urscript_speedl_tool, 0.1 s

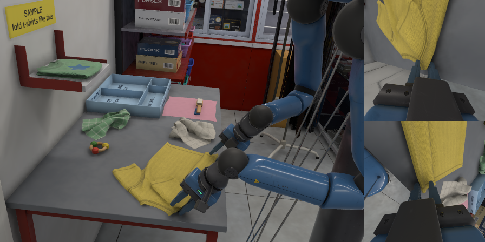R 165 597 983, -52 82 24, -74 -57 34, 24. L 34 598 703, -52 82 24, 74 58 -34, 23. Base. Camera 1443, 3 43 90, 100 -7 0

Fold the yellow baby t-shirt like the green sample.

speedl(in_tool([-0.003, -0.002, -0.030, 0.00, 0.00, 0.00]), a=5) # right
rq_move(182) # right
speedl(in_tool([0.001, 0.006, -0.031, 0.00, 0.00, 0.00]), a=5) # left
rq_move(183) # left
set_base([0.000, 0.000, 0.00])
